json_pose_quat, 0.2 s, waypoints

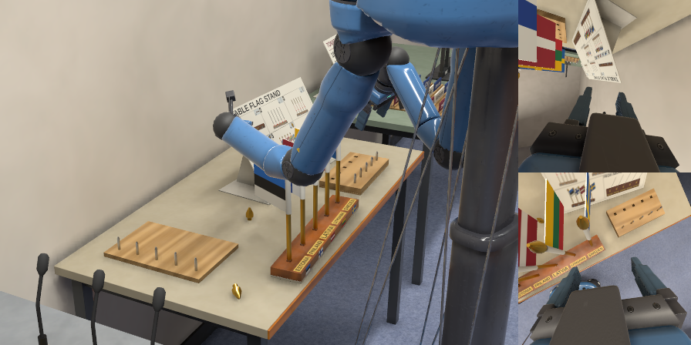R 465 -334 1093, 41 -13 -90, 2 -99 15, 94. L 702 -22 1079, 57 -73 -38, 80 59 7, 46. Base. Camera -844 1409 1865, 66 -64 -40, -70 -71 -1
{"right": {"position": [0.465, -0.334, 1.093], "rotation": [0.071, 0.975, 0.024, 0.211], "gripper": 0.094}, "left": {"position": [0.702, -0.022, 1.079], "rotation": [0.509, 0.391, 0.733, -0.225], "gripper": 0.046}, "base": [0.000, 0.000, 0.000]}

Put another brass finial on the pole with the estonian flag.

{"right": {"position": [0.464, -0.335, 1.093], "rotation": [0.070, 0.975, 0.024, 0.212]}, "left": {"position": [0.701, -0.023, 1.080], "rotation": [0.509, 0.392, 0.733, -0.224]}, "base": [-0.061, 0.003, 0.099]}
